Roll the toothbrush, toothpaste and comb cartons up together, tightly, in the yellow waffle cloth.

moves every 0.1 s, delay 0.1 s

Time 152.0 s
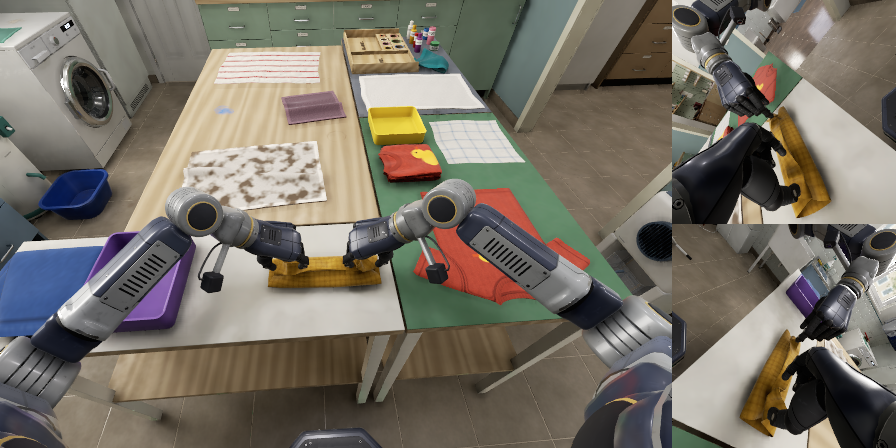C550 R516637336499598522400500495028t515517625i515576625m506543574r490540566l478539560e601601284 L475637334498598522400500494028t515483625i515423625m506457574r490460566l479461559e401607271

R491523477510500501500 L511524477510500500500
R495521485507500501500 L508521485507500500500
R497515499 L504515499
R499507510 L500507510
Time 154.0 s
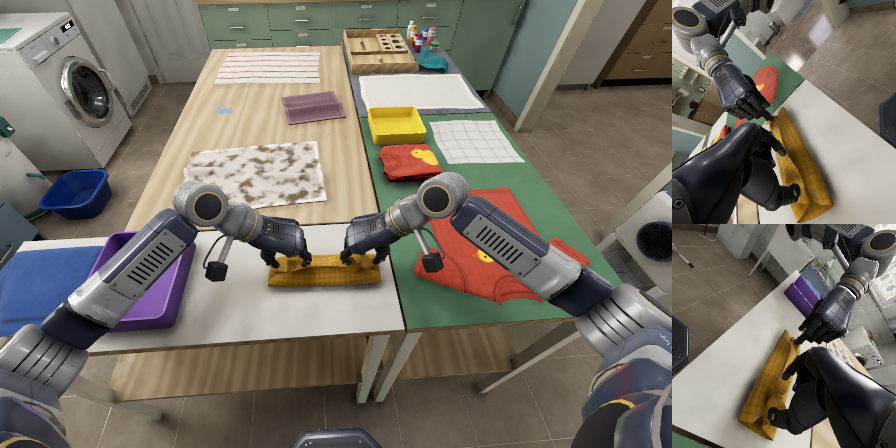C550 R515637340498599515400499495028t515517625i515576625m506543574r490540566l478539560e600600288 L477637338500599515400501494028t515483625i515423625m506457574r490460566l479461559e402606275

R495507523500499503500 L503507523501501498500
R496510516 L503510516501500498500e507498509
R496512508501500502500 L504512508500500498500
R497510500 L502510500
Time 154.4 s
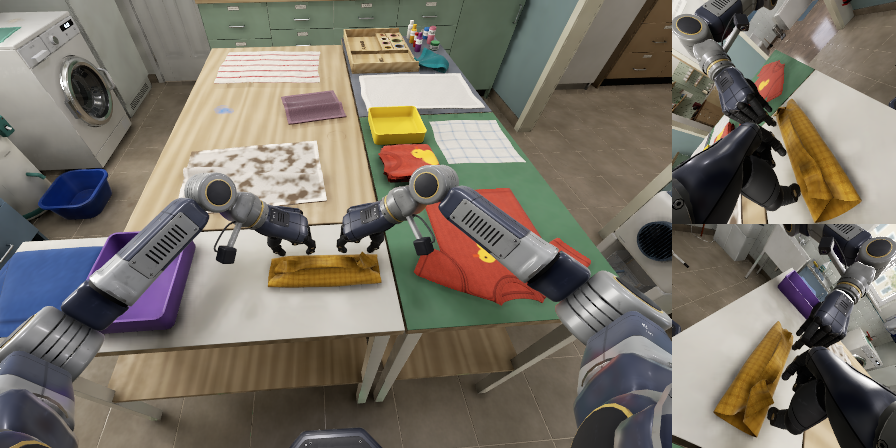C550 R513641349495599514400496494028t515517625i515576625m506543574r490540566l478539560e595599292 L478641347503599515400504495028t515483625i515423625m506457574r490460566l479461559e406604279

R500506493 L501506493501500499500
R501502487500500500500 L501502487
R501499483 L501500483
R501499481e508502491 L501499481
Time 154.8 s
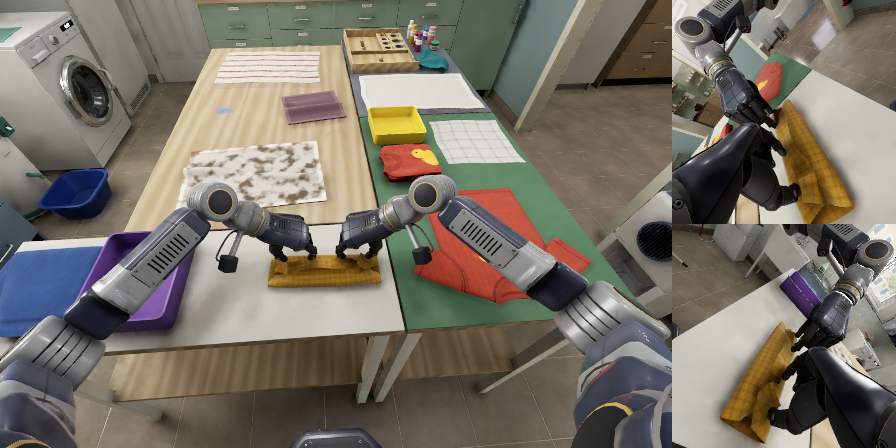C550 R512643346494599515400495494028t515517625i515576625m506543574r490540566l478539560e595602289 L479643344505599516400505496028t515483625i515423625m506457574r490460566l479461559e406607277

R501501479 L500501480
R501504481 L501504481
R501507484 L501507484
R500507485 L501508485e498504490
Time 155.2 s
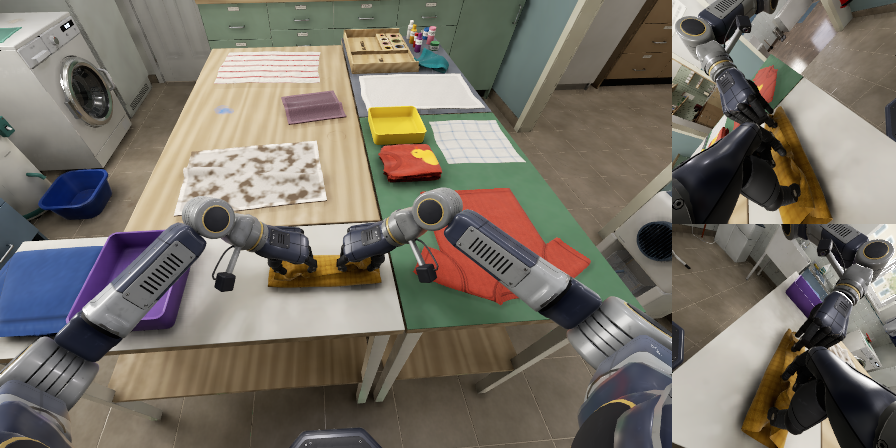C550 R513644338494599515400495494028t515517625i515576625m506543574r490540566l478539560e598604285 L480644336505599516400505495028t515483625i515423625m506457574r490460566l479461559e405610271

R501507486 L500507486
R501507487 L500507487
R501507488 L501506488
R500504488 L501504488
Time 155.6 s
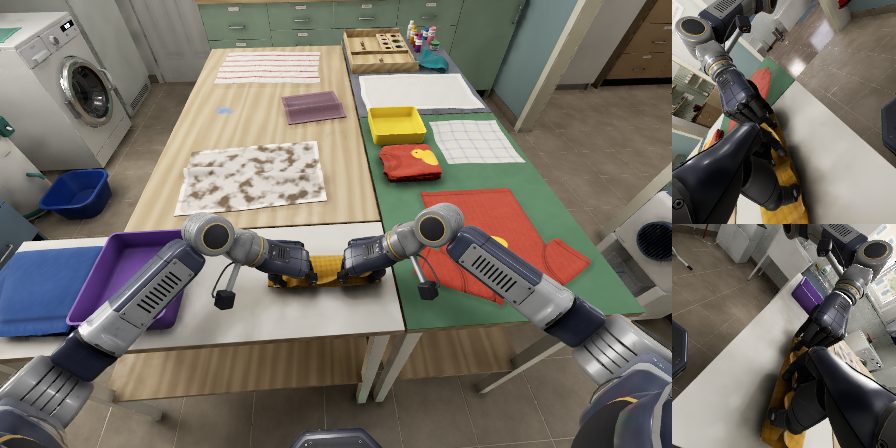C550 R513648332494599515400495494028t515517625i515576625m506543574r490540566l478539560e599607280 L480648330505599516400505495028t515483625i515423625m506457574r490460566l479461559e404613266

R500499489 L500499489500500501500
R503488493500500497500 L498488493500499503500
R506478499500501495500 L495478498499499505500
R507473509500501496500e505481518 L493474507499500504500
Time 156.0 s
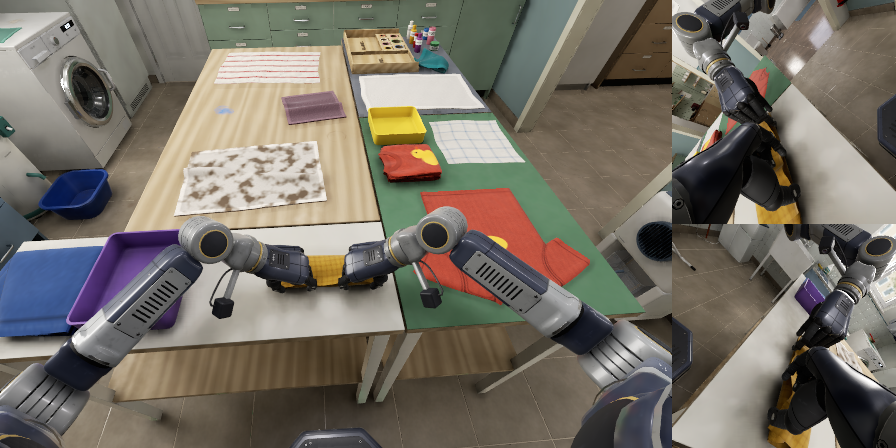C550 R514645329497599515400498494028t515517625i515576625m506543574r490540566l478539560e600608278 L479645327501599516400502495028t515483625i515423625m506457574r490460566l479461559e404614264

R507475515e503482518 L493475514
R505485511 L495485511
L498495503
hold
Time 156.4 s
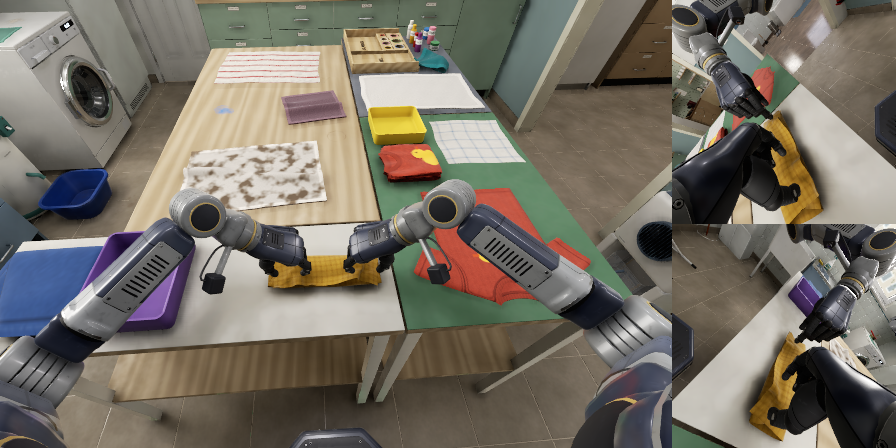C550 R517637333499599515400500495028t515517625i515576625m506543574r490540566l478539560e602601283 L477637331499599515400500495028t515483625i515423625m506457574r490460566l479461559e402607271

L500499498
hold
hold
R497504500500500501500t500505500i500495500 L502505501500500499500t500494500i500505500
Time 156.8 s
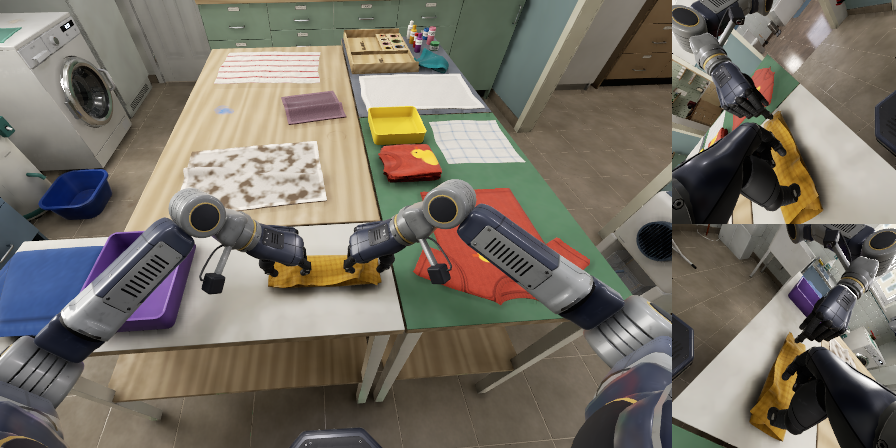C550 R517637334499599515400500495028t515517625i515576625m506543574r490540566l478539560e602601284 L477637331499599515400500495028t515483625i515423625m506457574r490460566l479461559e402608271

R493509501 L505509501501500498500
R492510501500499502500t500505500 L506511501501500498500i500505500
R492510501t500501499i500499500 L505511502500500498500
R494510501500500501500t500508498i501493499m500500499r500500499l501500499 L504511501t501489498i501511498m500500498r500500498l500500499
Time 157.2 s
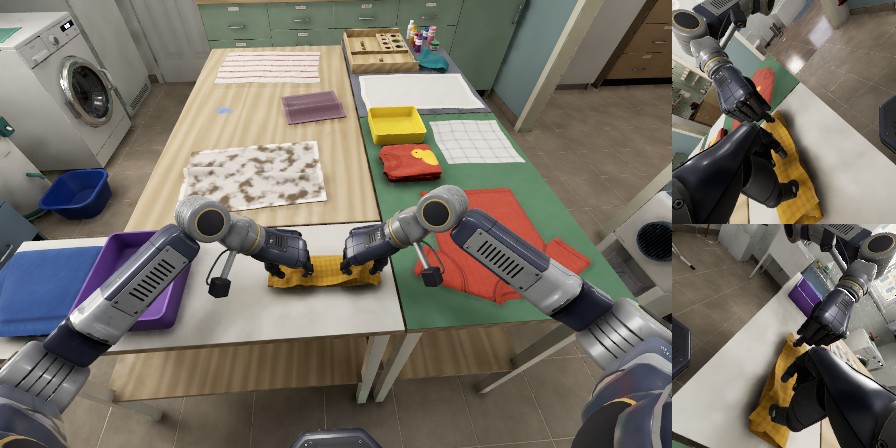C550 R514640334497599515400498494021t515522625i515572625m506543574r490540566l478539560e600603283 L479641332501599516400502495020t515478625i515428625m506457574r490460566l479461559e403610270

R496510500501500501500t500502500i500497500m500500501r501500500l501500500 L502511500t500497499i500503499m500499500r500499500l500499500
R498510500501500501500t500506499i500494499m499500500r500500499l501500499 L501511499t501490498i501510498m500500498r500499498l500500499
R500509499t500498501i500501501m500500501r500500501l500500501 L500509499t499504501i499496501m500500501r500500501l500500501
R500506499r499500500 L500505499m500500501
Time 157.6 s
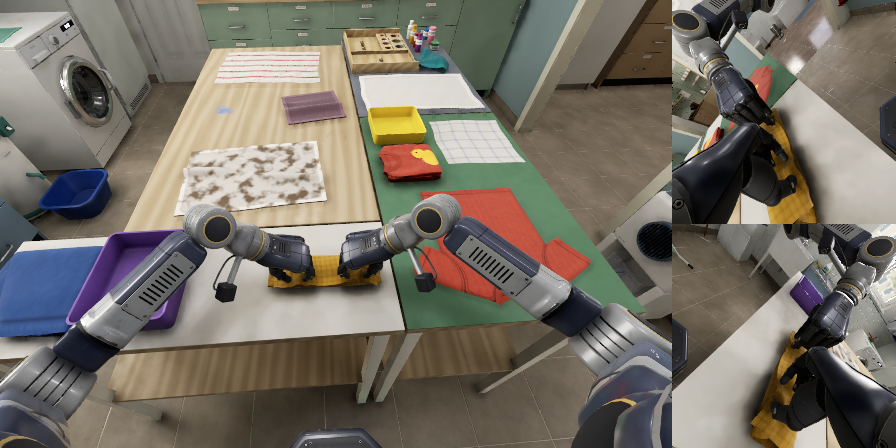C550 R512645335496599515400497494014t515527624i515567625m506543574r490540566l479539559e598605283 L480646333502599515400503495009t516470623i516436624m506456573r490459565l479461559e405612269

R500502499i500502501
hold
Lt500501500
Rt500505500i500495500r501500500 Lt500495500i500503500
Rt500506500i500494500 Lt500494500i500504500
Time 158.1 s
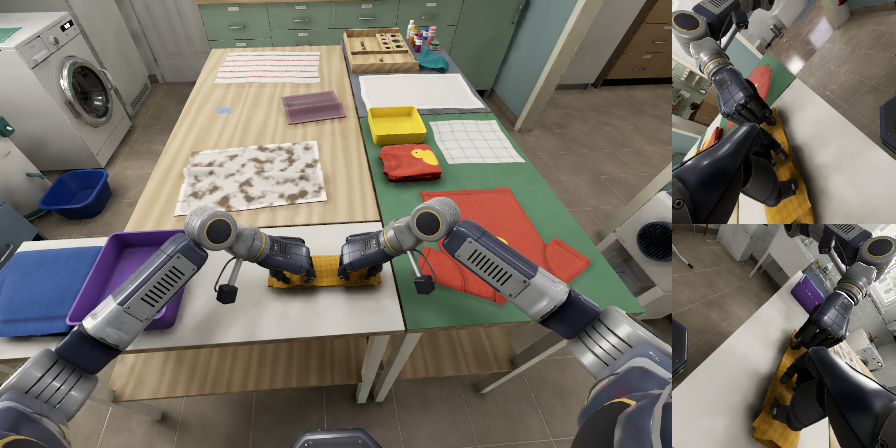C550 R512646335496599515400497494017t515525624i516569626m506543574r489540566l478539560e598606282 L480647333502599515400503495017t515475624i515431625m506456574r490460566l478461560e405612268

Ri500494500 Li500504500
Rt500505500i500493500 Lt500495500i500504500
Rt500504500i500493500 Lt500495500i500504500
Rt500504500i501493500 Li500504500
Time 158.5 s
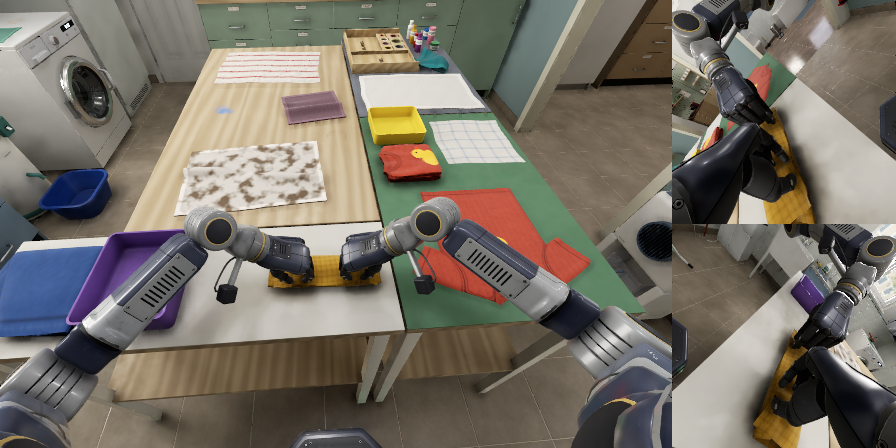C550 R512646335496599515400497494006t515531624i516562626m506543574r490540566l479539560e598606282 L480647333502599515400503495008t515468625i515436625m506456574r490460566l478461560e405612268

Rt500505500i501493500 Lt500495500i500505500
Rt500505500i501493499 L500500499t500495500i500505500
Rt500505500i501492499 Lt500495500i501505500
Rt500505500i501493498 Lt500495500i501505500
